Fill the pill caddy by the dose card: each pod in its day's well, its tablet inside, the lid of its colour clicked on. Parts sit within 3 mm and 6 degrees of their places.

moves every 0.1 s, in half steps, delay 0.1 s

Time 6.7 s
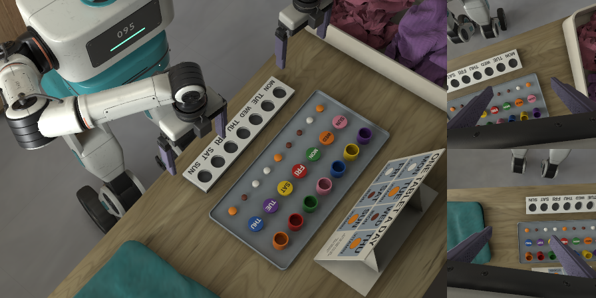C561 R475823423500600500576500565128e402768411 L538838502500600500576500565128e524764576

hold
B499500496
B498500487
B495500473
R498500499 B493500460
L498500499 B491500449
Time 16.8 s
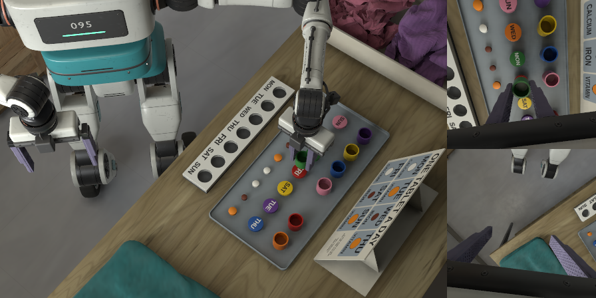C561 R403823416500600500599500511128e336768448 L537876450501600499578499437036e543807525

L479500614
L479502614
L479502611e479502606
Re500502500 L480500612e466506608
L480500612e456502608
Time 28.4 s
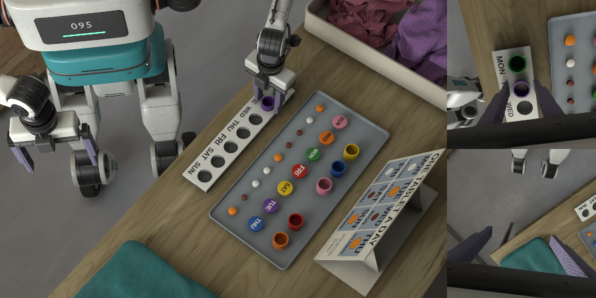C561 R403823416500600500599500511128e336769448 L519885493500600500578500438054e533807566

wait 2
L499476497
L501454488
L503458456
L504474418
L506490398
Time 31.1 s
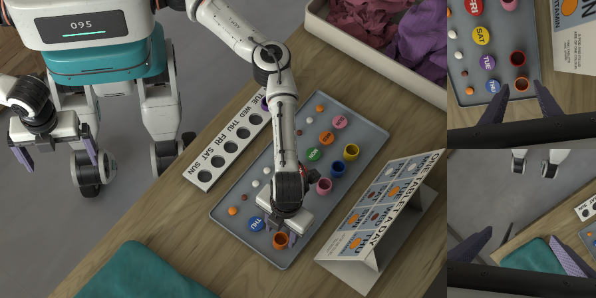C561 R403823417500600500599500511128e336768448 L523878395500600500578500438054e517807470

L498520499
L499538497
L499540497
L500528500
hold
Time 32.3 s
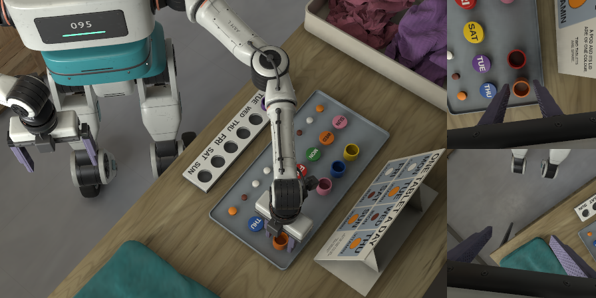C561 R403823416500600500599500511128e336768448 L523886395500600500578500438036e517811469

L500500500500500500490
L500500500500500500490
L500494500500500500490
L500468500
L500444507
L494448537
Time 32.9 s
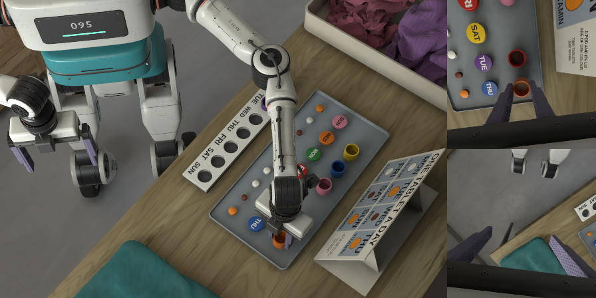C561 R403823416500600500599500511128e336768448 L523878396500600500578500438036e518808470

Re501500498 L489464570e566476571
L488480593e571480588
L485492608
L484500614
L481500615
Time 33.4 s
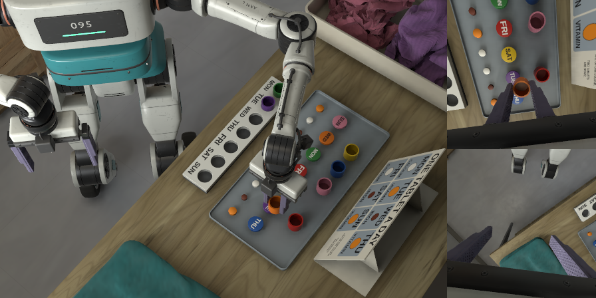C561 R403823416500600500599500511128e336768448 L520874420501600499578499438036e535805494

L481502615
L484502614
L484502614
L482502616
L482502616
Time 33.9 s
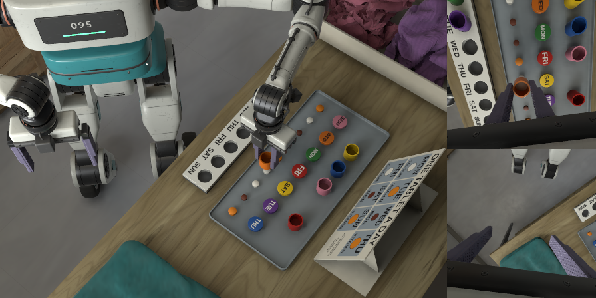C561 R403823416500600500599500511128e336768448 L515874451501600499578499438036e543806521

L482500613
L482500609
L484502603
Re501500498 L488506583e483508583
L492510559
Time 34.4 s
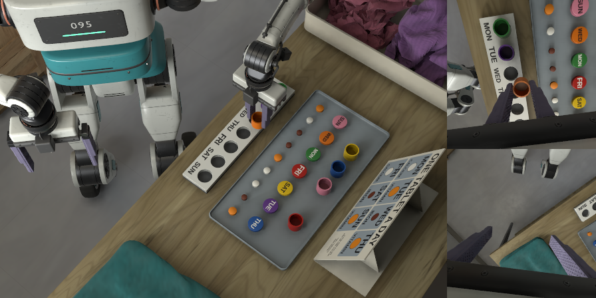C561 R403823417500600500599500511128e336768448 L511874478500600499578499438036e541807547

L495516533
L498520513
L499514502
L500506500
hold
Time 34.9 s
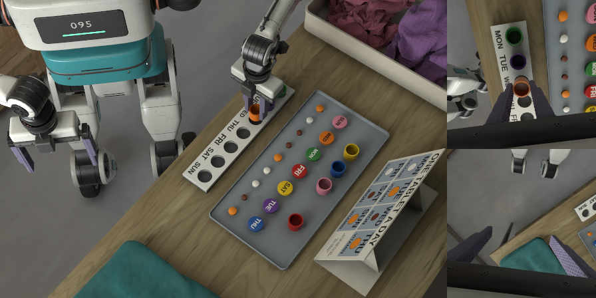C561 R403823416500600500599500511128e336768448 L510878482500600500578500438036e540807551

hold
L501510498
L499520497
L498522499
L500520500
L500520500
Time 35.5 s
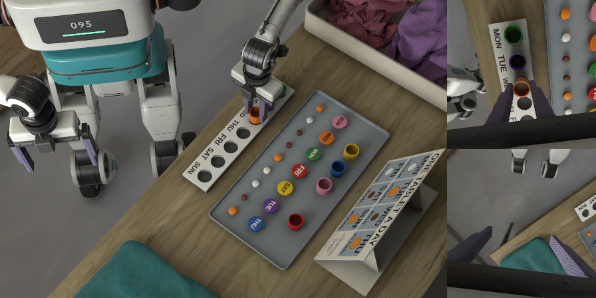C561 R403823416500600500599500511128e336768448 L510882482500600500578500438036e540807551

L500520500
L500512500
hold
hold
L500502500500500500518
hold
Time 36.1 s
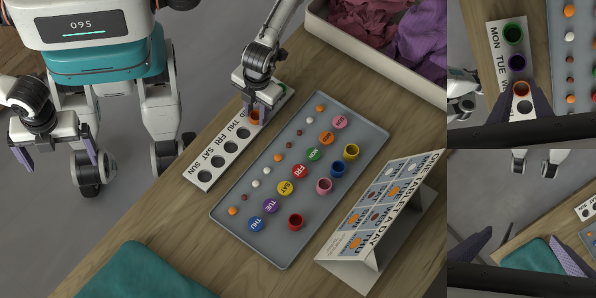C561 R403823417500600500599500511128e336768448 L510885482500600500578500438036e540807550

hold
hold
hold
hold
L501474498
L509452494
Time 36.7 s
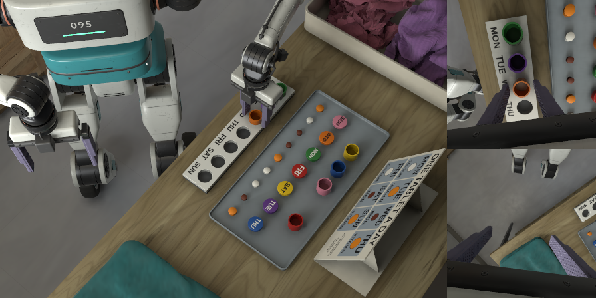C561 R403823416500600500599500511128e336768448 L510883482500600500578500438054e540807550

L538458472
L568478449
L583494438
L587504435
L589506435
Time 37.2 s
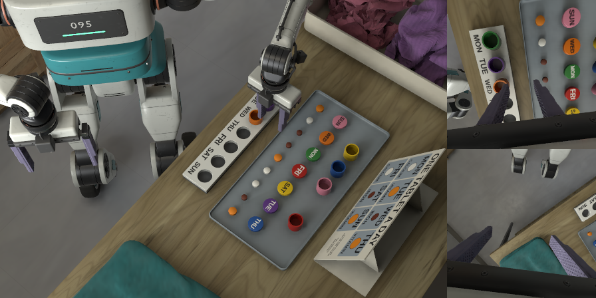C561 R403823416500600500599500511128e336768448 L527877469499600501578501438054e542807543

L589504435498500499500
L589504435
L589502435
L587502435
L583502438
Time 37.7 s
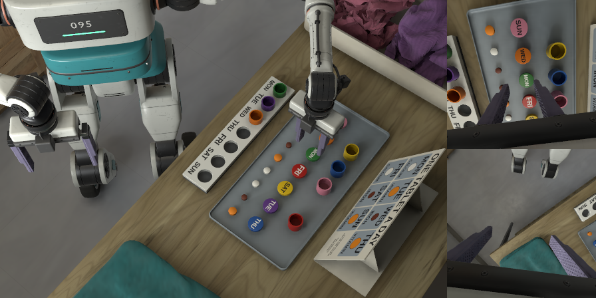C561 R403823416500600500599500511128e335768448 L551878452498600500578501438054e543807526

L567502451
Re500500500 L547500466e495494461
L526500483
hold
hold
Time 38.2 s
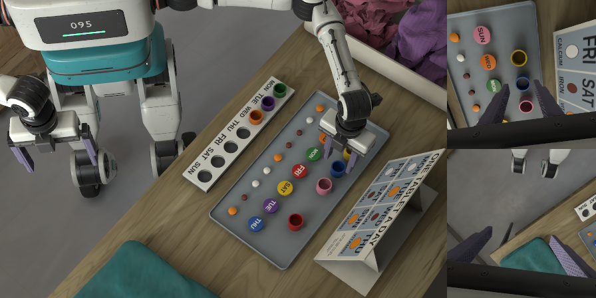C561 R403823416500600500599500510128e335768448 L562878444499600500578501438054e542806516

hold
L501520498
L502538497
L501538498
L500526500
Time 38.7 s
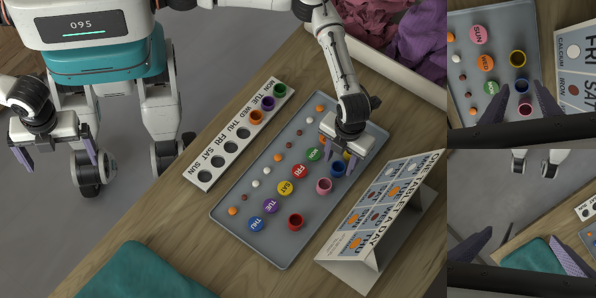C561 R403823416500600500599500511128e336768448 L562883444500600500578500438054e542807515

L500512500
hold
hold
L498500499500500500460
L500500500500500500460
L500500500500500500460
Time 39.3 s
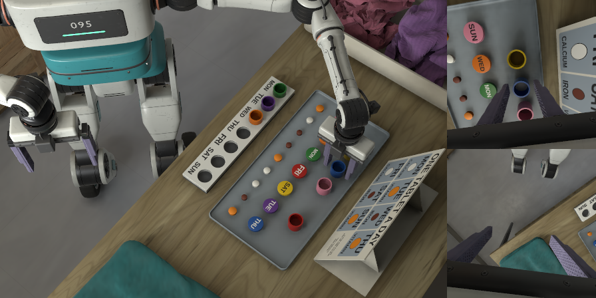C561 R403823417500600500599500511128e336768448 L562886444500600500578500438048e542808515

L500500500500500500460
L500500500500500500490
L500500500500500500490
L500496500500500500490
L500476500
L496454502
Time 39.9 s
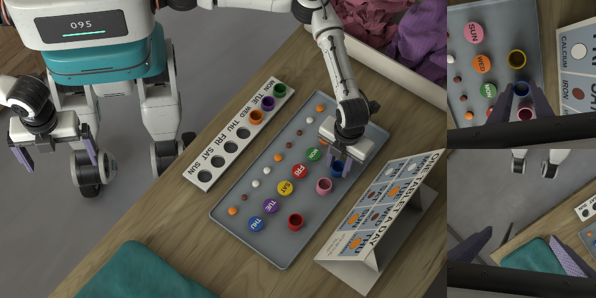C561 R403823416500600500599500511128e336768448 L562883444500600500578500438036e542807516

L471448514
L441454528
L419472537
L409490542
L404500546
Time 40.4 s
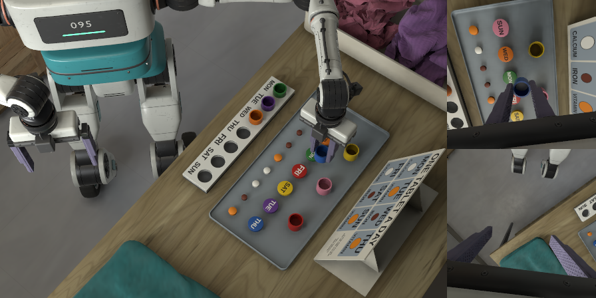C561 R403823417500600500599500511128e336768448 L546874451501600499578499438036e543806526

L404502546
L402502545
L402502545
L404502546
L405502545
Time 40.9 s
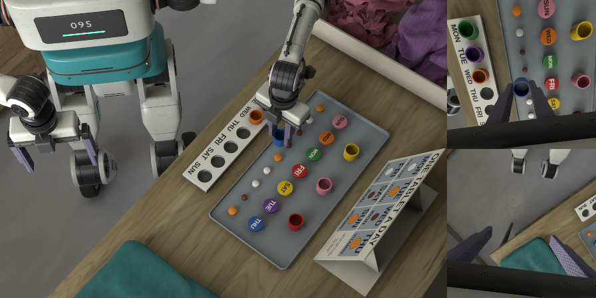C561 R403823417500600500599500511128e336768448 L517874464501600499578499438036e543806535

L412502542
L423504535
L444508525
L466512515
L483516508
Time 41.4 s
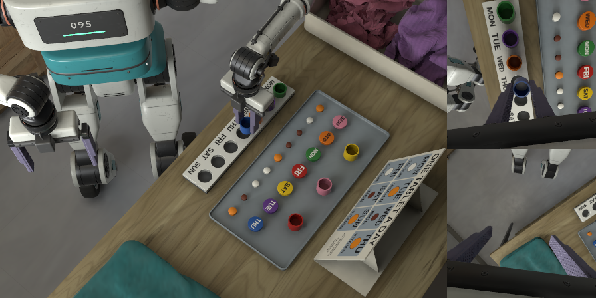C561 R403823417500600500599500511128e336768448 L502876471500600500578500438036e543806535

L493518503
L499512502
hold
hold
hold
L501508498
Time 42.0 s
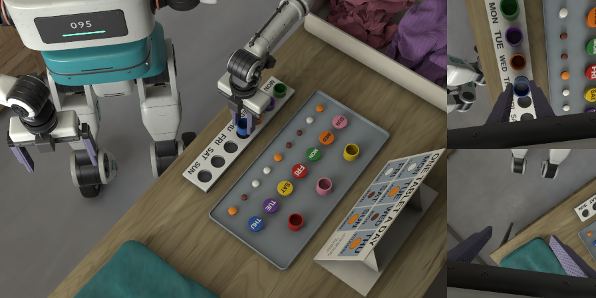C561 R403823417500600500599500511128e336768448 L502878472500600500578500438036e543806535

L499518497
L498522499
L499520502
L500520500
L500520500
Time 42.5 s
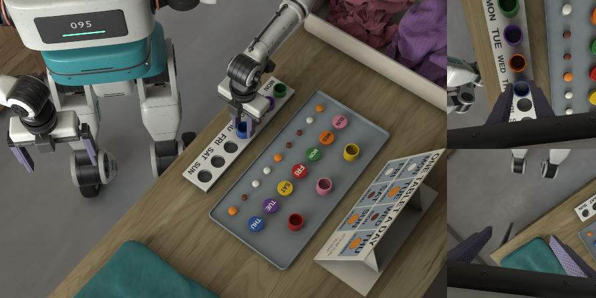C561 R403823417500600500599500511128e336768448 L502884472500600500578500438036e543807534

L500512500
hold
hold
L500502500500500500518
hold
hold
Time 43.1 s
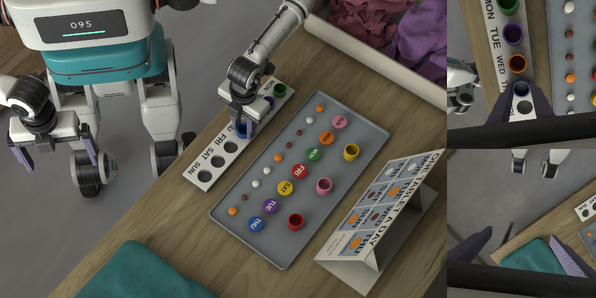C561 R403823417500600500599500511128e336768448 L502885472500600500578500438046e543807534

hold
hold
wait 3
L501476498
L504456491
L518458462
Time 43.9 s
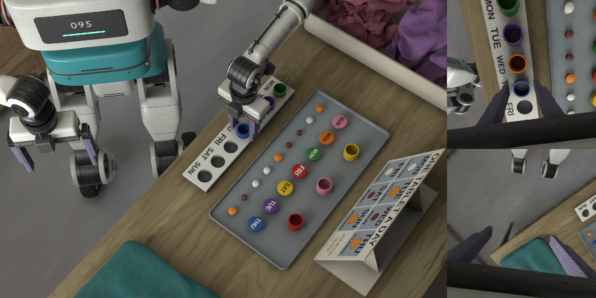C561 R403823416500600500599500511128e336768448 L502881471500600500578500438054e543806534

L532474430
L542492412
L545502407
L545504407
L545504407
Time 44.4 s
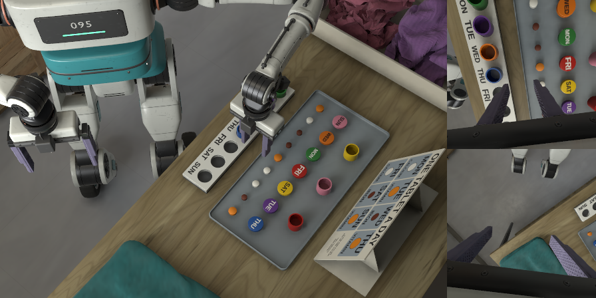C561 R403823417500600500599500511128e336768448 L513877449499600501578501438054e542808517

L546504406e488500432
L546504406e484494431
L547502404e477498427
L546502406
L545502407
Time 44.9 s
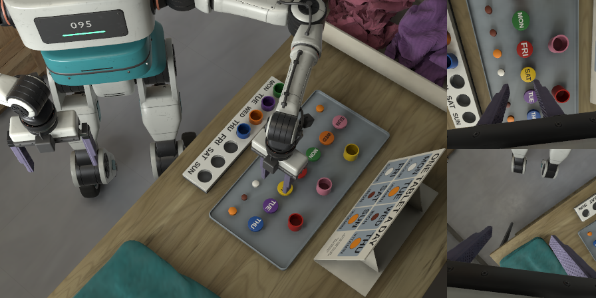C561 R403823416500600500599500511128e335768448 L525878423499600501578502438054e537808497

L544500414
L535500434
L524502453
L514502476
hold
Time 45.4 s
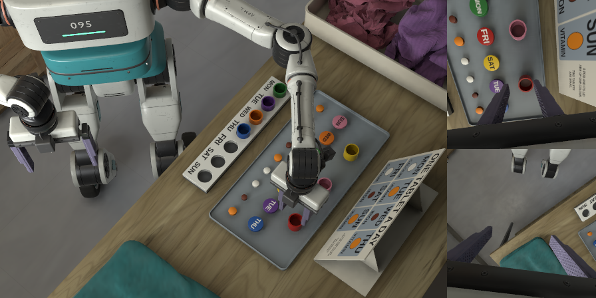C561 R403823416500600500599500511128e335768448 L533878407499600501578501438054e528809482

L503500499
hold
L500504500
L501520498
L501536498
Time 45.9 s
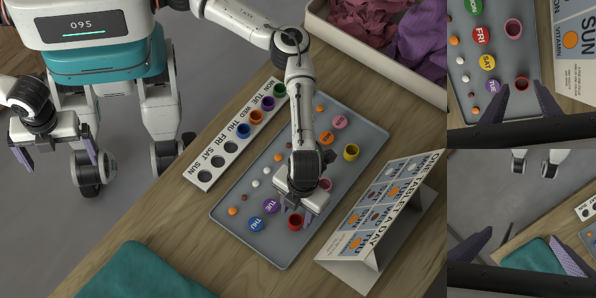C561 R403823417500600500599500511128e336768448 L533880407500600500578500438054e528810482

L501536498
L500526500
L500514500
hold
hold
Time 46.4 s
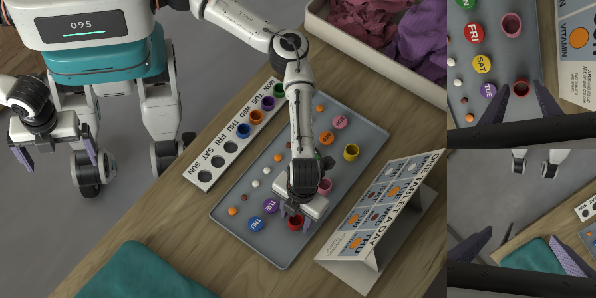C561 R403823417500600500599500511128e336768448 L533886407500600500578500438054e528812482

L500500500
L500500500500500500460
L500500500500500500460
L500500500500500500460
hold
L500500500500500500463
hold
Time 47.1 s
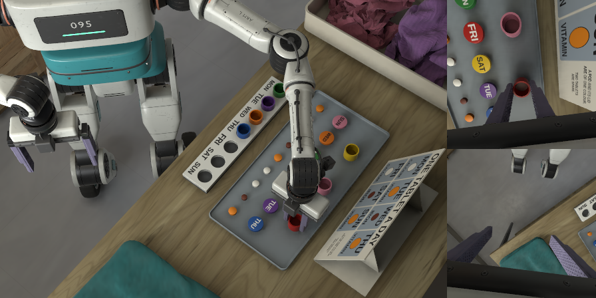C561 R403823416500600500599500511128e336768448 L533886407500600500578500438036e528812482

L500496500
L500476500
L498454503
L481446525e522470529
L462452554e535474552
L447472573
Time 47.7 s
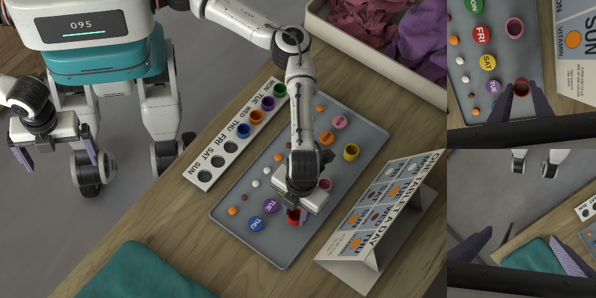C561 R403823416500600500599500511128e336768448 L529875413501600499578499438036e532807488

L440490582
L437500587
L437502587
L435502586
L435502586
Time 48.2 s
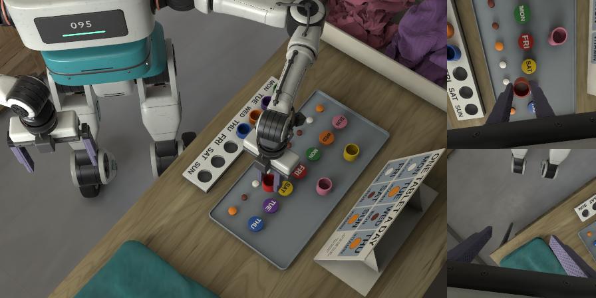C561 R403823417500600500599500511128e336768448 L514874433501600499578499438036e540807506

L437502587502500501500
L437502587
L442502579
L450504568
L462508549
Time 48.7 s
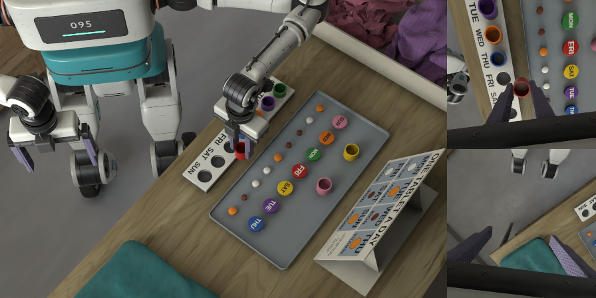C561 R403823417500600500599500511128e336768448 L497874457501600499578499438036e542807517

L476512529
L488516514
L497518505
hold
hold
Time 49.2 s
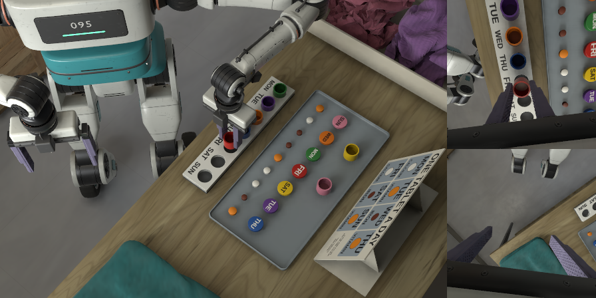C561 R403823416500600500599500511128e336768448 L493878461500600500578500438036e543808518

L500500500
hold
L500502500
L500510500
L500518500
L500522500
L500522500
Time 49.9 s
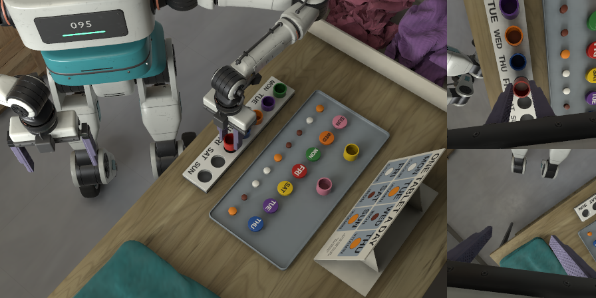C561 R403823416500600500599500511128e336768448 L493881461500600500578500438036e542809518

L500520500
L500518500
L500512500
hold
hold
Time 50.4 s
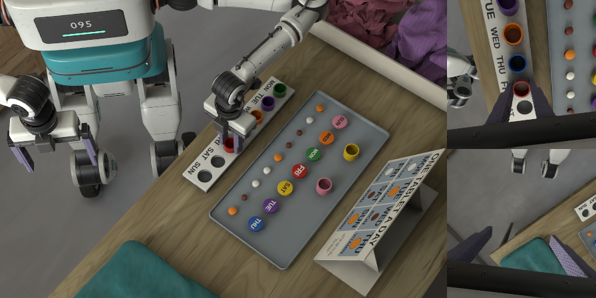C561 R403823417500600500599500511128e336768448 L493885461500600500578500438036e542809518

L500502500500500500518
hold
hold
hold
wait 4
L503474499
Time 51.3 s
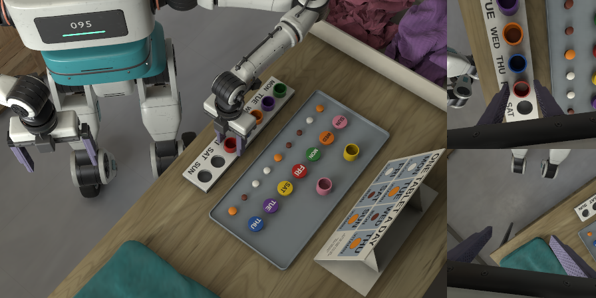C561 R403823416500600500599500511128e336768448 L493885461500600500578500438054e542810517

L513452499
L548458496
L588478494
L608494493
L611502493
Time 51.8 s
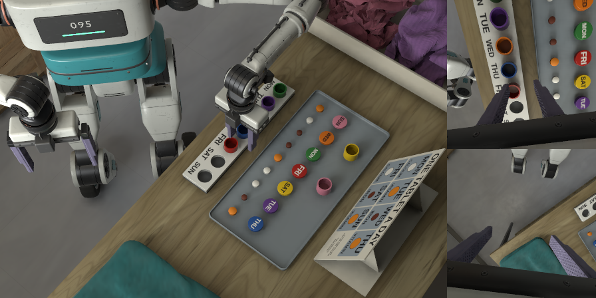C561 R403823417500600500599500511128e336768448 L507877460500600500578500438054e543807527

L609504491
L611504493
L613504494
L613504494
L611502493
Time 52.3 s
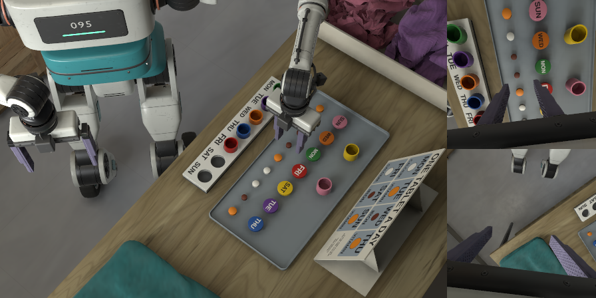C561 R403823417500600500599500511128e335768448 L537878458499600500578501438054e543806533

L610500490
L609500491
L604502493
L582502492
L557500495
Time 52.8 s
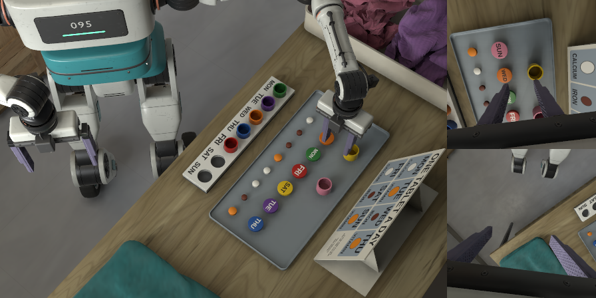C561 R403823416500600500599500511128e335768448 L568878456499600500578501438054e543807527

L529500496
L508500498
hold
L500500500
L501504498
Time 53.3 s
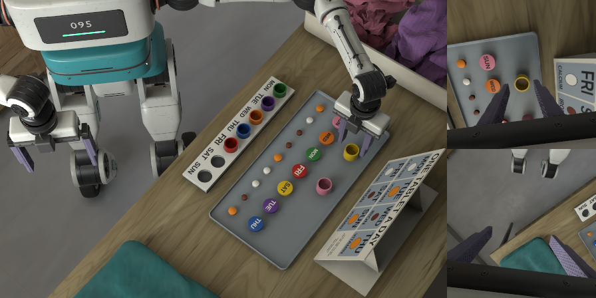C561 R403823417500600500599500511128e336768448 L571878456500600500578500438054e543808526

L501520498
L501536498
L501536498
L500526500
L500512500
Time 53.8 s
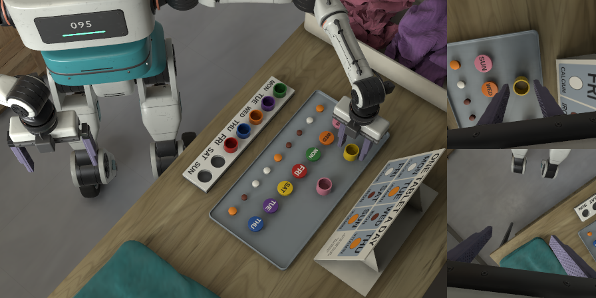C561 R403823416500600500599500511128e336768448 L572885456500600500578500438054e543809525

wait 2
L500500500500500500460
L500500500500500500460
L500500500500500500460
hold
L500500500500500500460
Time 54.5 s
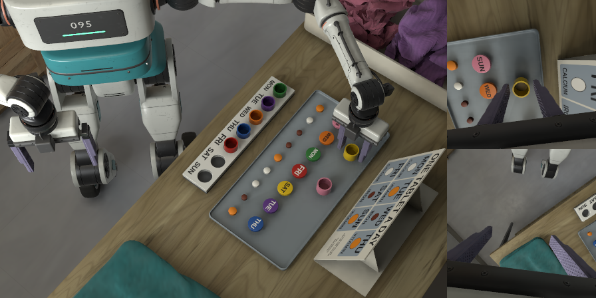C561 R403823417500600500599500511128e336768448 L572885456500600500578500438037e543809525

L500500500500500500463
L500496500
L500472500
L493448500
L458446498
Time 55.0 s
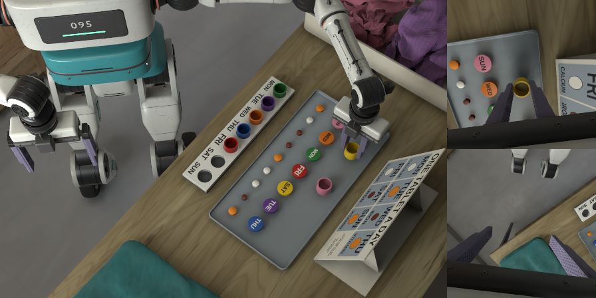C561 R403823416500600500599500511128e336768448 L570878456500600499579499438036e543808526

L421458495
L398478494
L388492495
L385500492
L385502492
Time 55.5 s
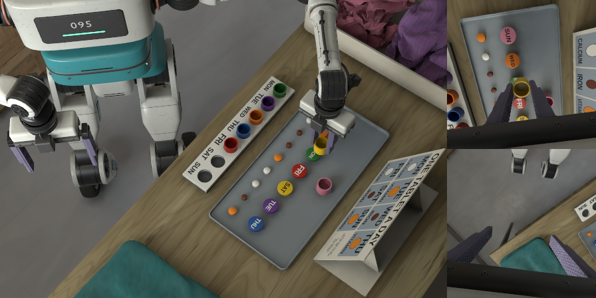C561 R403823417500600500599500511128e336768448 L542874454501600499578499438036e543807529

L385502492
L385500492
L385500492
L386502494
L386502494e495506446
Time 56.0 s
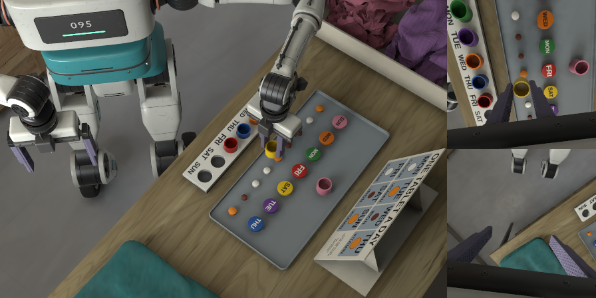C561 R403823417500600500599500511128e336768448 L511874452501600500579499438036e543809521

L386500494e492506437
L394500494e489508435
L407502495
L430506496
L456512497
